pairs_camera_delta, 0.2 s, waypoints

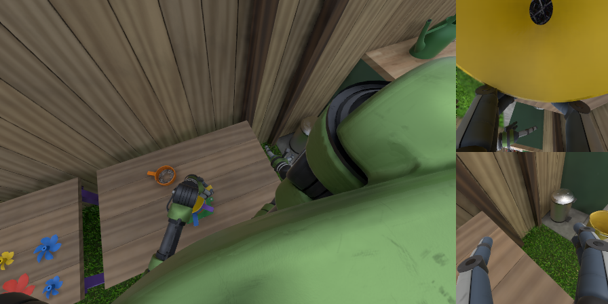R 283 3 960, 25 -42 87, 92 38 -8, 126, tips 0 -75 146, 12 74 147, -12 74 147. L -98 176 828, 37 33 87, -51 -70 49, 15, tips 0 16 144, 12 -16 146, -12 -16 146. Base. Camera 987, 0 -44 -90

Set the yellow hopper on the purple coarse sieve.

R: position x=+0 y=+0 z=+0 rotation rx=+0.1 ry=+0.0 rz=+0.0 | L: position x=+0 y=+0 z=+0 rotation rx=+0.0 ry=-0.1 rz=+0.1 grip=-15 thumb thumb_x=+0 thumb_y=-19 thumb_z=-9 index index_x=+0 index_y=+19 index_z=-8 middle middle_x=+0 middle_y=+19 middle_z=-8
